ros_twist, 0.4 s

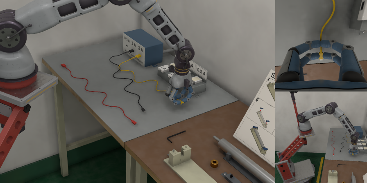R 656 -491 30, 3 3 -100, 86 -50 1, 0, tips 18 -6 131, 18 6 131, -18 11 129, -18 -12 129. Base. Camera -879 -1163 1096, 74 42 -52, 51 -86 2

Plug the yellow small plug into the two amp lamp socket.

twist: {linear: {x: 0.006, y: 0.014, z: 0.016}, angular: {x: 0.00, y: 0.00, z: 0.13}}
gripper: {position: 0.000}
thumb: {thumb_x: 0.000, thumb_y: 0.000, thumb_z: 0.000}
index: {index_x: 0.000, index_y: 0.000, index_z: 0.000}
middle: {middle_x: 0.000, middle_y: -0.003, middle_z: 0.000}
ring: {ring_x: 0.000, ring_y: 0.000, ring_z: 0.000}
cmd_vel: {linear: {x: 0.000, y: 0.000}, angular: {z: 0.000}}
